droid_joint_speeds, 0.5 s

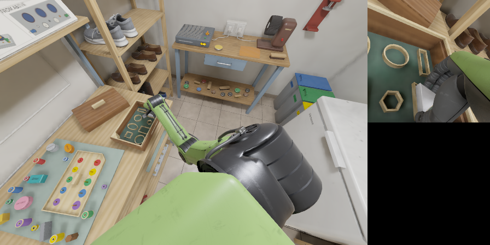R joints 22 -1 83 -69 -7, 608 -153 894, -1 -7 -100, 99 11 -2, 38, tips 15 19 124, 24 71 125, 6 72 125, -10 43 56. Torso joints 808. Base. Camera 106 -41 1548, 43 -31 -85, -59 -81 0

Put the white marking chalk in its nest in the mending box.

[0.00, 0.00, 0.00, 0.00, 0.00, 0.56, -0.002, -0.025, 0.003, 0.000, 0.014, 0.002, 0.001, 0.016, 0.003, 0.000, 0.000, 0.000, 0.000, 0.000, 0.000, 0.000]
